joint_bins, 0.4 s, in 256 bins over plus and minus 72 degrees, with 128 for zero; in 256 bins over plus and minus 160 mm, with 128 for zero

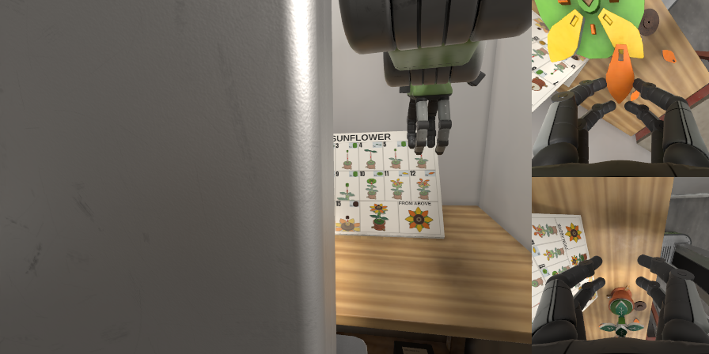R joints 13 -23 92 44 120 148 -73, 472 -288 278, 0 0 -100, -100 1 0, 49, tips 18 -33 147, 18 32 147, -18 32 146, -18 -32 147. L joints -7 -2 93 16 52 -138 10, 540 145 303, -1 1 -100, -66 75 1, 35, tips 19 24 147, 18 -26 147, -18 -14 144, -18 15 144. Torso joints 782. Base. Camera -217 -128 402, 94 24 -26, 23 -97 -7

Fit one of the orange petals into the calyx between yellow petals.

128 128 128 128 128 128 128 99 128 128 128 128 128 128 128 128 128 128 128 128 123 135 119 126 123 135 134 41 128 128 128 128 128 128 128 128 128 128 128 128 128 128 128 128
